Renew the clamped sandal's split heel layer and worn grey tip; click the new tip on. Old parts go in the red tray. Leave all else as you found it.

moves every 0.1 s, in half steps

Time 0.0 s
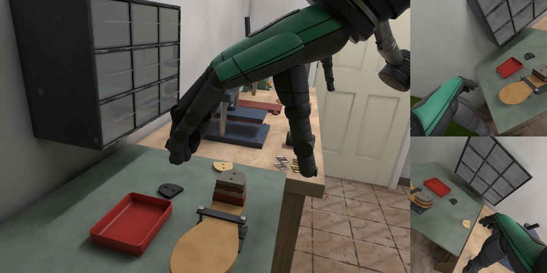C521 R562531423501600500405501531096t515488623i521606624m504606625r487607622l472604602e646524459 L509528314500600500595500468096t515512623i521394624m504394625r487393622l472396602e564531246

hold
B502499500
B509495499
B517490497
B525485495
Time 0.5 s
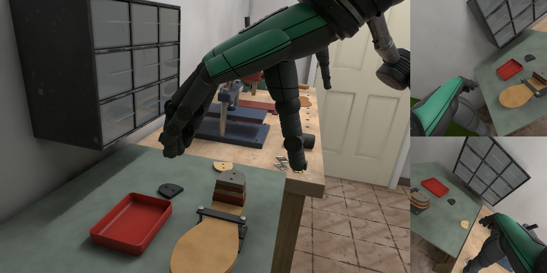C521 R560530426500600500405500532096t515488623i521606624m504606625r487607622l472604602e644524462 L506528318500600501595500468096t515512623i521394624m504394625r487393622l472396602e561531249

B531482494
B535480494
B536479494
B534480494
B530482495
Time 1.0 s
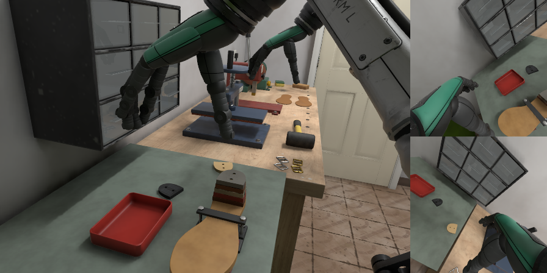C521 R547531446501600500406501534096t515488623i521606624m504606625r487607622l472604602e633524478 L491529338500600500594500466096t515512623i521394624m504394625r487393622l472396602e546531267

B525486496
B518490497
B510495498
hold
hold
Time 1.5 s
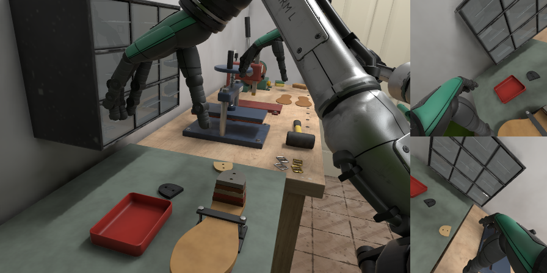C521 R543531452501600500406501535096t515488623i521606624m504606625r487607622l472604602e628524485 L486529345500600500594500465096t515512623i521394624m504394625r487393622l472396602e539531275

hold
hold
R497502503
hold
hold
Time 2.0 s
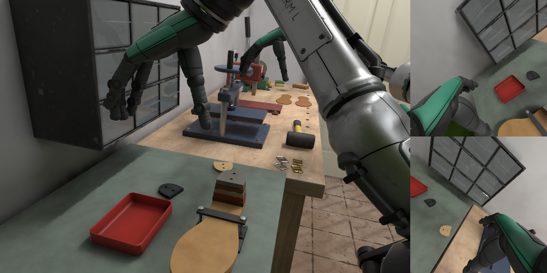C521 R543531452501600500406501535096t515488623i521606624m504606625r487607622l472604602e628524485 L486529345500600500594500465096t515512623i521394624m504394625r487393622l472396602e539531274

hold
L502498498
hold
hold
Lr500503501
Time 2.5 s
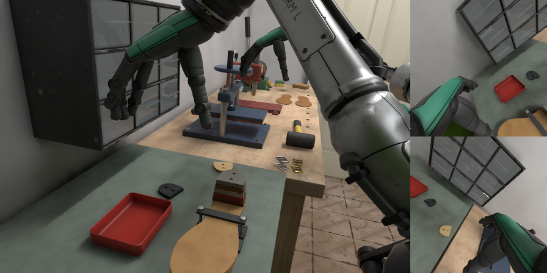C521 R544531452501600500406501535096t515488623i521606624m504606625r487607622l472604602e628524485 L486529345500600500594500465096t515512623i521394624m504394625r487393622l472396602e539531275

Li501500500m501500500r500525500l501510505
Li502500500m502500500r501555484l504540505
Li502500500r502557458l507562483
Lr502535448l506550456
Lr501511468l503522457
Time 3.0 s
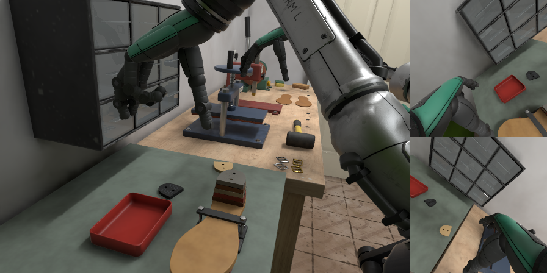C521 R544531452501600500406501535096t515488623i521606624m504606625r487607622l472604602e628524485 L486528344500600500594500465096t515512623i523394624m506394625r489460575l479463575e539531274

Ll500501478
Lr501500498l500499494
L502502502500504500500t500497501i500506501m500503500r500500495l500499496
L512508511500516500500t500491501i500512501m500509500
L524518522500530500500t500488501i500513500m500512500r500500497
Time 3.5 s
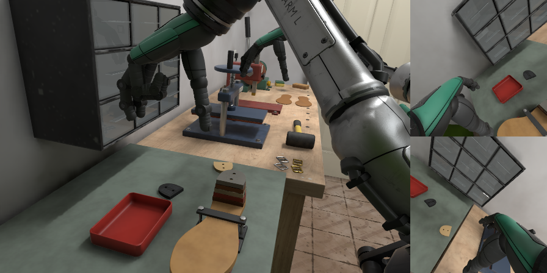C521 R544531452501600500406501535096t515488623i521606624m504606625r487607622l472604602e628524485 L488530346500600500591500458088t515506624i523404626m506400625r490460566l478461560e539532274

L536528533500544500500t500489500i501505500m500512500
L542532540500554500500t500496500i501503500m500505500
L546536543500560500500t500498500i500502500
L546536543500560500500t500498500i500502500m500501500
L546538543500560498500
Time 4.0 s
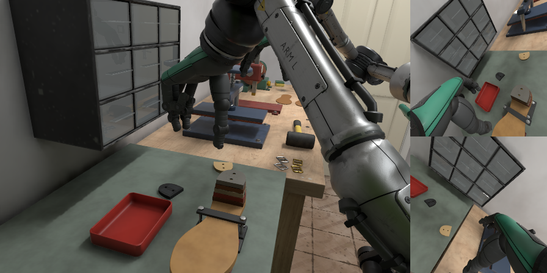C521 R544531452501600500406501535096t515488623i521606624m504606625r487607622l472604602e628524485 L499539357499600500559500419074t515498624i524410625m506408625r490460566l478461560e540537273

L544540543502560498500
L542542540502560498500
L542542540500560500500
L542544540500560500500
L541546538500560498500
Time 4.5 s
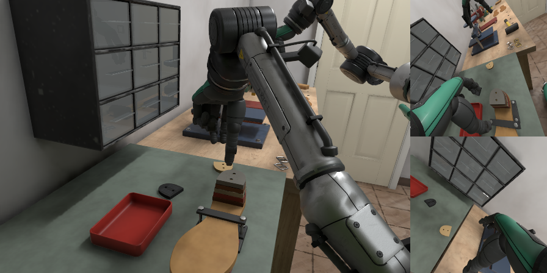C521 R544531452501600500406501535096t515488623i521606624m504606625r487607622l472604602e628524485 L510550368500600501508501400073t515497624i524410625m506409625r490460566l478461560e539545278

L537548535502560498500
L532548530502556500500e494520527
L524542522500544500500
L513532513500532500500
L505520505500520500500
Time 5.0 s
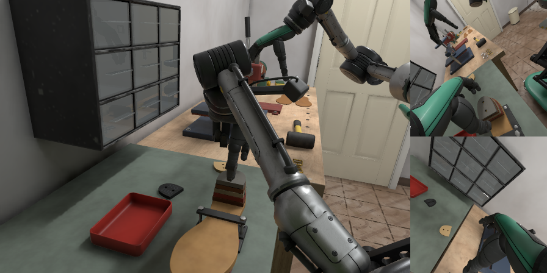C521 R544531452501600500406501535096t515488623i521606624m504606625r487607622l472604602e628524485 L516561374500600501468501405073t515497624i524410625m506409625r490460566l478461560e538550285

L502512500500510498500
hold
L500502500500500500500
L500498500
hold
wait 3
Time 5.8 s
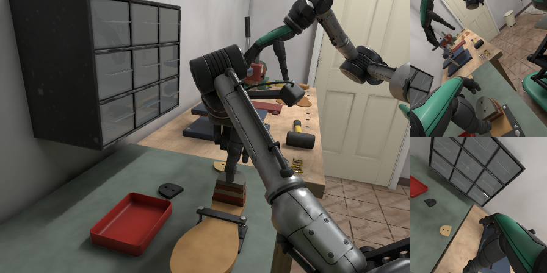C521 R544531452501600500406501535096t515488623i521606624m504606625r487607622l472604602e628524485 L517562374501600501465502406073t515497624i524410625m506409625r490460566l478461560e538551285

L495510503
L490520506500498500500t500497500i500503500m500503500
L493528505t500495500i500505500m500505500
L498526502t500495500i500505500m500505500
L500516500t500495500i500505500m501505500
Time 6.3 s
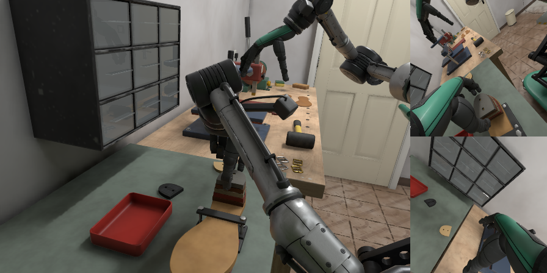C521 R544531452501600500406501535096t515488623i521606624m504606625r487607622l472604602e628524485 L515568375501600501466502406063t515492624i524415625m506414625r490460566l478461560e539553285

Lt500495500i500505500m501505500
Lt500495500i500505500m500505500
Lt500496500i500505500m500505500
Lt500496500i500505500m500505500
Lt500496500i499500500m500505500
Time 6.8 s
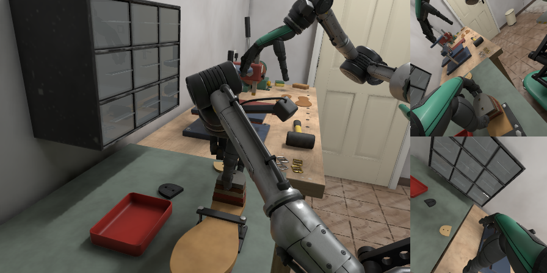C521 R544531452501600500406501535096t515488623i521606624m504606625r487607622l472604602e628524485 L515568375501600501466502406050t515486624i524420625m506422626r490460566l478461560e539553285

Lt500496500i500499500m500501500
Lt501484498i499509499m500508498r500500499l501500499
Lt502467492i499519497m499516495r500500497l501500497
Lt504455483i498526494m499524491
Lm499523492r500500497l501500497
Lt505454482i497527493m500525491r500500497
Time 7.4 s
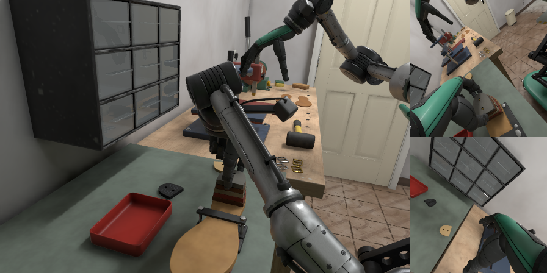C521 R544531452501600500406501535096t515488623i521606624m504606625r487607622l472604602e628524485 L515568375501600501466501406045t515482624i525422625m506423625r490460562l479461556e539553285

Lr500500497l500500498
Lr500500497l500500498
hold
Lr500499497l500499498
hold
hold
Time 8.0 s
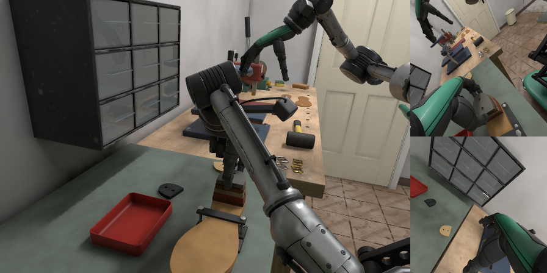C521 R544531452501600500406501535096t515488623i521606624m504606625r487607622l472604602e628524485 L515568375501600501466501406045t516482624i525422625m507423625r490460558l479460553e539553285

L500492500r500499499l500499499
L500484500
L500476500
L502472498r499499499l500499499
L502488498
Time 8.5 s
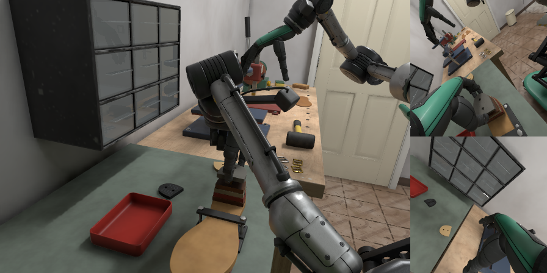C521 R544531452501600500406501535096t515488623i521606624m504606625r487607622l472604602e628524485 L515564375501600501466501406045t516483625i525422625m507423625r490458556l478458551e538552286

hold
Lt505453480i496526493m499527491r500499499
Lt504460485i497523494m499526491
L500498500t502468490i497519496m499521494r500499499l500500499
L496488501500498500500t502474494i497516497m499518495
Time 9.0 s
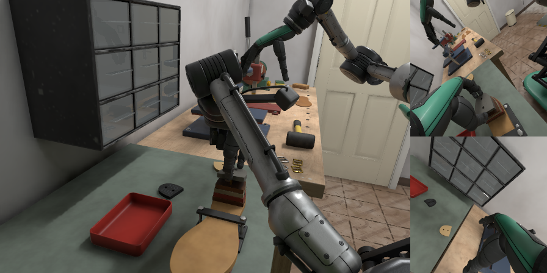C521 R544531452501600500406501535096t515488623i521606624m504606625r487607622l472604602e628524485 L515564375501600501466502406041t515480624i525425626m506423626r490457555l478458550e538551286

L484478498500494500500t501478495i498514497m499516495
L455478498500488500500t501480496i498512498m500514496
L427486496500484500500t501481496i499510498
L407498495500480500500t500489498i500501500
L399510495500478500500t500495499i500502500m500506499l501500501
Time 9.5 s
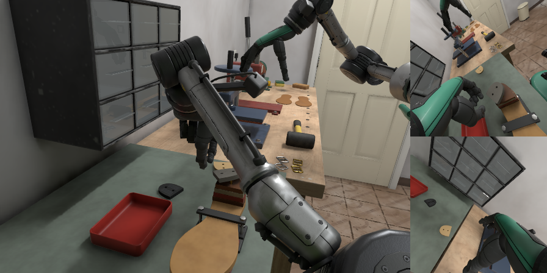C521 R544531452501600500406501535096t515488623i521606624m504606625r487607622l472604602e628524485 L498560374501600501479502402014t516465622i523435624m506437623r490457555l478458550e536548290

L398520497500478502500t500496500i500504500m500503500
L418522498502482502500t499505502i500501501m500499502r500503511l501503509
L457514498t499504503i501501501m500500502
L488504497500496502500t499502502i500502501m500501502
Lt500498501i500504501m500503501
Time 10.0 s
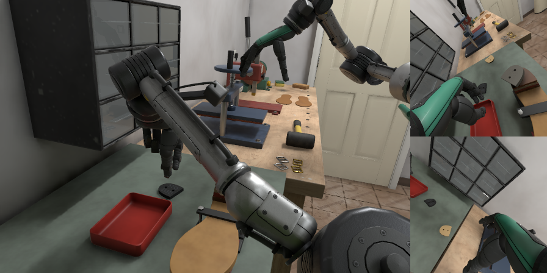C521 R544531452501600500406501535096t515488623i521606624m504606625r487607622l472604602e628524485 L485564373501600501489501401013t515467624i524439625m506439625r490460566l479461559e534547295

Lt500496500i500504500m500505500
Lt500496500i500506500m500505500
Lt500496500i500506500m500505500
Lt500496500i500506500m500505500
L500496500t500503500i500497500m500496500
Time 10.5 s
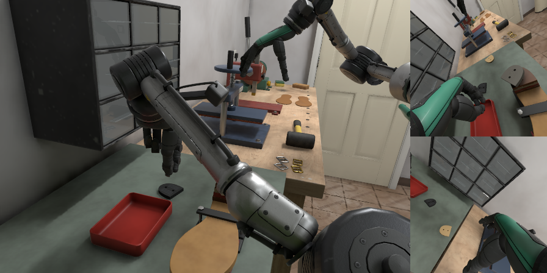C521 R544531452501600500406501535096t515488623i521606624m504606625r487607622l472604602e628524485 L485564373500600501489501401000t515461624i524447626m506446625r490460566l479461559e534547295

L504486501496496499500t500510500i500488500m500489500
L510474502495492497500t500515500i500483500m500484500
L518470504493490496500t500517500i500482500m500483500
L525476506493490496500t500518500i500482500m500483500
L529482507493490496500t500518500i500483500m500483500
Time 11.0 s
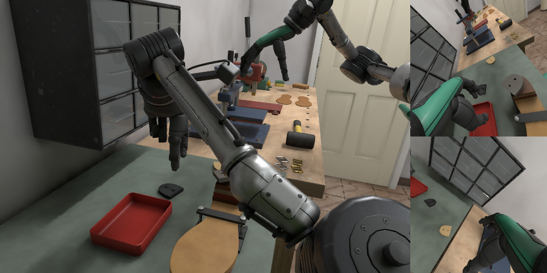C521 R544531452501600500406501535096t515488623i521606624m504606625r487607622l472604602e628524485 L489558374503600496497496400048t515484624i524421626m506421626r490460566l479461559e533544295

L534486506493490496500t500517500i500484500m500485500
L536490506493490496500m500490500
L536494506493490496500t500505500
L535498508493490496500
L535500508493490496500
